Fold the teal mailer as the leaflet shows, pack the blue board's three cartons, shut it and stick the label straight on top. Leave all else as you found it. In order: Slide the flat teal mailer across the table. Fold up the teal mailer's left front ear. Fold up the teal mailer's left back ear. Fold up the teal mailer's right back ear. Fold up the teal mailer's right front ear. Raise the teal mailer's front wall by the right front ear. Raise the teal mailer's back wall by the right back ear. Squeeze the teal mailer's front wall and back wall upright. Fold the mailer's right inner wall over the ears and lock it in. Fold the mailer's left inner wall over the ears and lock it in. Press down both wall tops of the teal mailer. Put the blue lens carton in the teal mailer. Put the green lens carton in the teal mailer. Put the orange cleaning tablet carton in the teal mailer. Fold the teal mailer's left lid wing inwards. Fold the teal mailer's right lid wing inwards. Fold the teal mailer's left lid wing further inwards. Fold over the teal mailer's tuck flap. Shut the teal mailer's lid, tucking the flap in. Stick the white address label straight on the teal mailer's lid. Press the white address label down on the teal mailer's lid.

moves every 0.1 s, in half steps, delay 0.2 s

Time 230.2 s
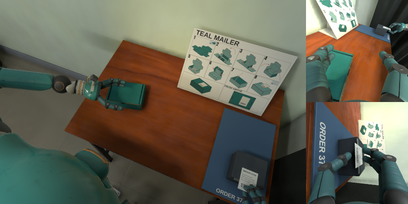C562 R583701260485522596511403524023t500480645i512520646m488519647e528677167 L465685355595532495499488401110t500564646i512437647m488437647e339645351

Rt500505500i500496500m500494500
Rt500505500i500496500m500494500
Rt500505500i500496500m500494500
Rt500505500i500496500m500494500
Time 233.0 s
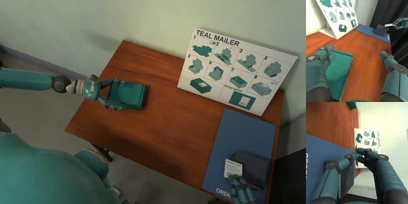C562 R563686273482524595512404527000t500494645i512507646m488507646e527669160 L465685355595532495499488401110t500564646i512437647m488437647e339645351

R432494575498496501500e546476521
R430494574498496501500
R432496573495496503500 L500502502
R437498568 L497504512
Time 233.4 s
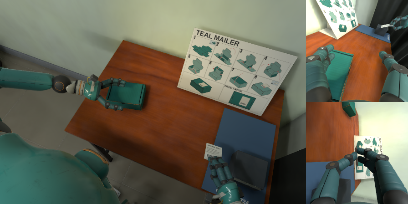C562 R548684289479527594513405530000t500494645i512507646m488507646e537664164 L465685355595532495499488401110t500564646i512437647m488437647e339645351

R443500561498498501500 L495506523498500500500
R451500552498498501500e565454558 L493508529496498499500
R457500543498496501500e532502548 L493506529
R460502540497498503500 L493506529498500500500
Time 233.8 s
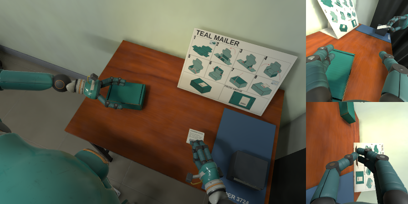C562 R534684302476528593513406532000t500494645i512507646m488507646e551654176 L464686358595532495499487401110t500564646i512437647m488437647e338651347

R462502539497498503500 L491506529498500500500
R458500548498498501500 L491510537497498497500
R444502563496498501500 L488514551495498497500
R434502573496498501500 L486516560494498499500
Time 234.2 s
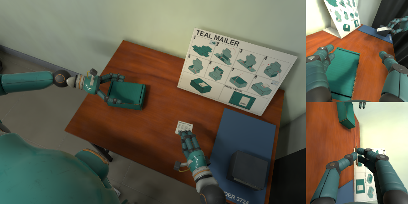C562 R525684311474529592514407534000t500494645i512507646m488507646e549668185 L463688364595531495499486401110t500564646i512437647m488437647e338658344

R430502574496496501500 L486516562494498499500
R430502574495496503500 L488516563496498499500
R430502574495496503500 L488516563496496499500
R432502573 L490518561496496499500
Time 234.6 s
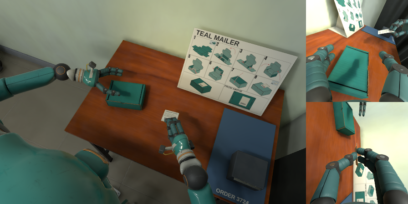C562 R510685326471532590515408537000t500494645i512507646m488507646e541687205 L459691377595529495500481402110t500564646i512437647m488437647e341666342

R430504574498496501500 L490524559495498497500
R430504574497496503500 L496530554
R430504574495496503500 L504536546
R430504574495496503500 L506534534
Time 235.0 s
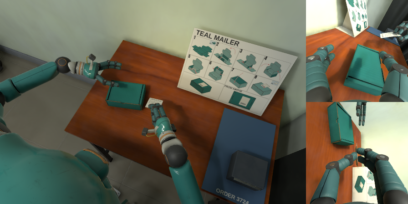C562 R495685342468533589515409539000t500494645i512507646m488507646e533695226 L457696390596528495501478402110t500564646i512437647m488437647e347672343

R430504574 L507528522
R432506573498496501500 L503516513
R432510571495496503500 L501506504
R449522552
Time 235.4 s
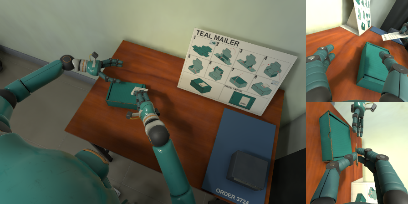C562 R479686358465535587516411542000t500494645i512507646m488507646e522696245 L458702397596528495501478402110t500564646i512437647m488437647e353675345

R473538527
R492534506
R500516502
hold
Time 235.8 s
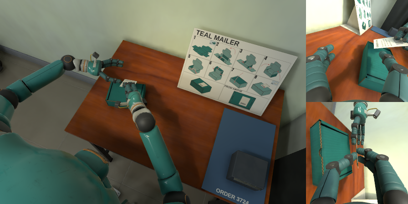C562 R470692367464537586516412544000t500494645i512507646m488507646e516696251 L458702397596528495502478402110t500564646i512437647m488437647e353675345

hold
R500502498498498500500 L504502501
R506512499494492499500 L521504497
R510524500492488500500 L538508494500498500500
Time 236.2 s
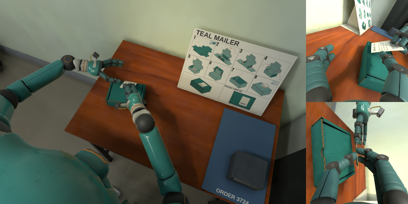C562 R470693367464536586516412544000t500494645i512507646m488507646e517696251 L458702397596528496502478402110t500564646i512437647m488437647e353675345

R509526498490490500500 L545508492
R503524495489494502500 L543510491e524504510
R500520492489498502500 L534516494
R498520489491500502500 L526526496
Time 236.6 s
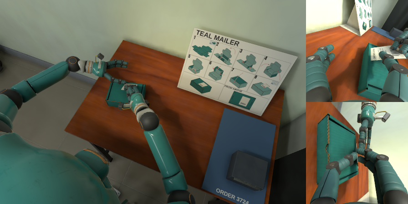C562 R472697367458542581513415551000t500494645i512507646m488507646e522693252 L466704396596528496503478402110t500564646i512437647m488437647e358677346

R499514494494500501500 L515528495
L507524497
L502522500
L500520500
